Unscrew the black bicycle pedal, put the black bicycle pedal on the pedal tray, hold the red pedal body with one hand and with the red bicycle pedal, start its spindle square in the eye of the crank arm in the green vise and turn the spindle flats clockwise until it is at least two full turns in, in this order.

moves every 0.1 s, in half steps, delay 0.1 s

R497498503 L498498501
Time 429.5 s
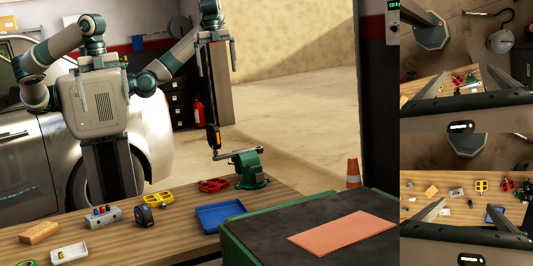C513 R414553610500600500599500517128e342514647 L512547704500600500599500517128e514496788

B501502500
B502508500
B505517500
B507527500
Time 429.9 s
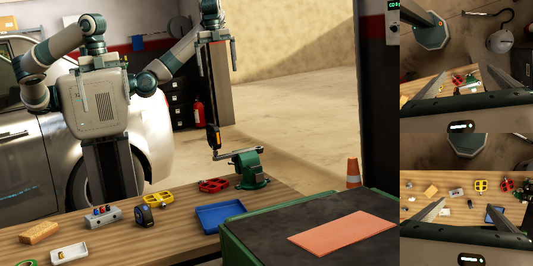C513 R415553610500600500599500517128e343514647 L513547704500600500599500517128e516496787

B510535500
R504500501 B512542500
B514548501
B515554501
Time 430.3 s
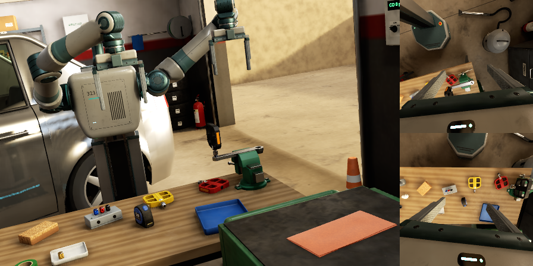C513 R434553608500600500599500517128e363514645 L532547702500600500599500517128e535496785

B516559500
B518563500
B518565500
B519566501
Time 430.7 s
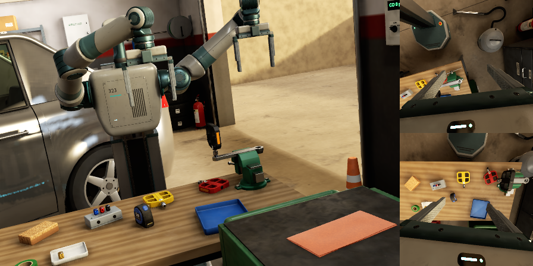C513 R457553606500600500599500517128e382514643 L554547700500600500599500517128e554496784

B518565500
B518564500
B517561500
B516557501
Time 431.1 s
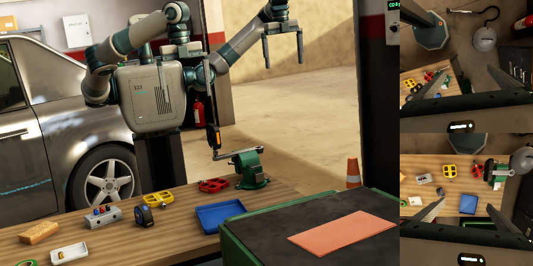C513 R484553603500600500599500517128e409514640 L582547697500600500599500517128e581496781

B515552501
L495496503 B513546500
B511538500
B508530500
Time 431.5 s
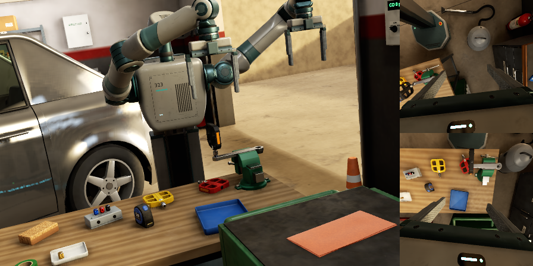C513 R506553601500600500599500517128e432514638 L604547695500600500599500517128e604496779

B506522500
B504514500
hold
hold
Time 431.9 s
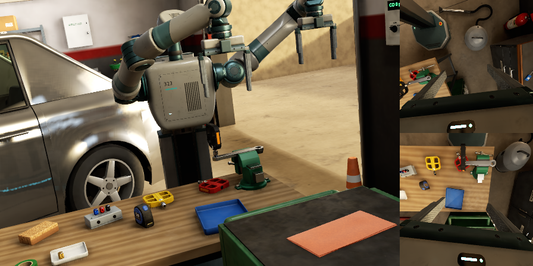C513 R515553600500600500599500517128e442514637 L612547694500600500599500517128e614496778

hold
hold
hold
R494504507506504502500e505498504 L491512502506490502500
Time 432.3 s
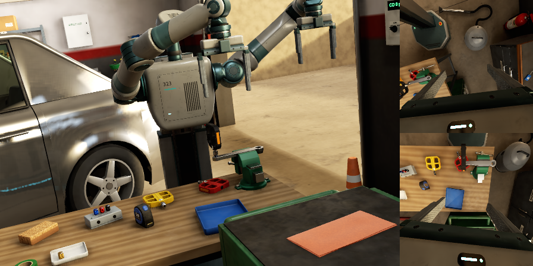C513 R514553600500600500599500517128e442514637 L611547694500600500599500517128e614496778

R480510511514510502494e498496501 L474526503512478503500
R466518518522518502500e493498496 L449550504523458506500
R456524523531524502493e486506492 L427572502532440511500
R450532530539530503500e477512487 L410592502540424520500
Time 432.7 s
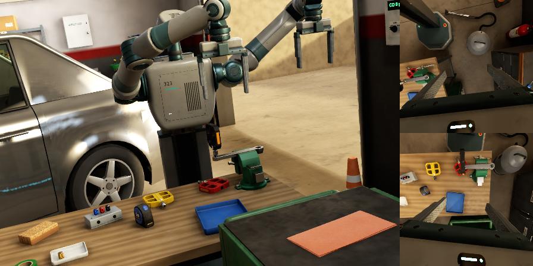C513 R511555602499600508599500511115e441513637 L607552694497600508595500531128e613493775

R447538535548536501494e464520482 L401602499541416526500
R443540540555540497500e444538470 L395608498539412532500
R440540544558542493493 L391608497535410537500
R438540543559544489500 L388606494531408544500e544556462
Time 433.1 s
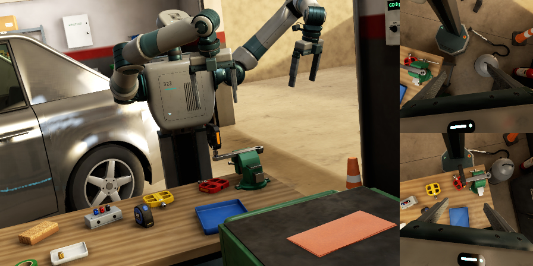C513 R503562607503594534600500491102e434516634 L592569694476594524571500571128e611487762

R438540543560544488493 L387604489526408547500e573610498
R441540542559544483500 L388604485519408551500e585648532
R443538540557544481493 L389602480512410553500e581668558
R446540539555544476500 L392598472506412554500
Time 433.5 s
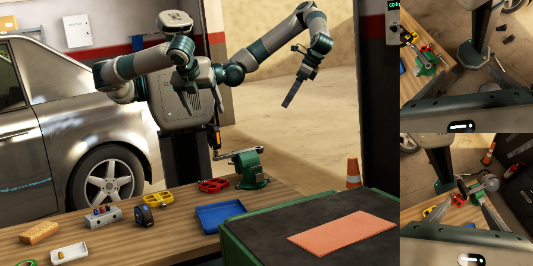C513 R493570614524575561593500463088e410532626 L572589691438577512520500598128e623507763

R446540539553546473491 L394590464500416554500
R448544537548548470500 L395570452496426551500e531614544
R452550537544550469489 L397546438493438546500e532628528
R462558541538552467500 L396510419491460541500e535646493
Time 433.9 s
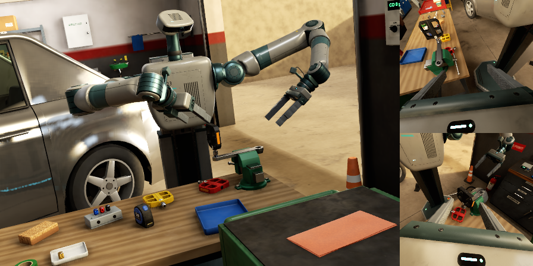C513 R486576619548554569582500443068e390545626 L557601685420558484480500598128e628521770

R473568546534556468488 L393480406487478538500
R478576548528558468500e344610577 L390456395488492536500
R483580547523558469490 L388442388486498536500
R485580548519558468500 L389436386486502534500e495716382
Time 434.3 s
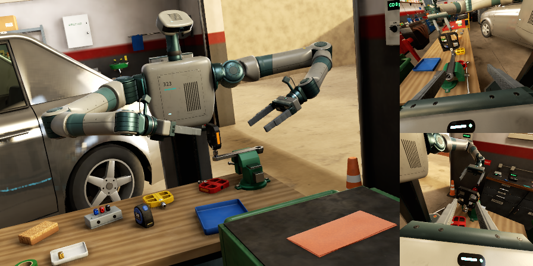C513 R481589627579529555557500418046e358567638 L537598668412536470467499595128e634555762

R487582546515556469495 L390436386486502534500e477700367
R496578538512550470500 L391444391486502534500
R503574528509544474500 L396456398488502534500
R509564519506534479500 L409484417489502532500
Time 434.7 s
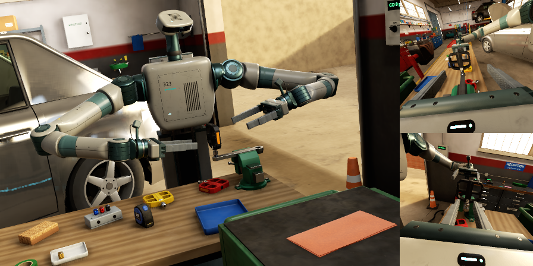C513 R480601633593513534534500406041e344580650 L522589652407519469469500595128e632579747

R513556514505526483500 L426510438490502528500
R514542510504518487500 L446528462492500523500
R514532508503514490497 L466532482494498515500
R510518503502508494497 L481524495
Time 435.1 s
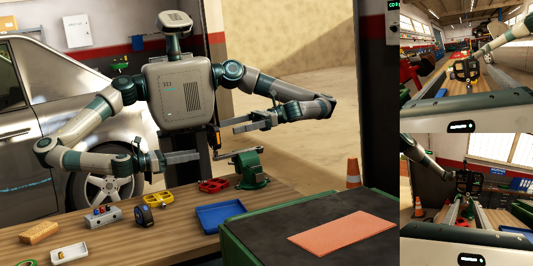C513 R483610635598502519519500402038e341596660 L509591641405502470470499595128e621603731

hold
hold
R499500502 L500500500500500500500
hold
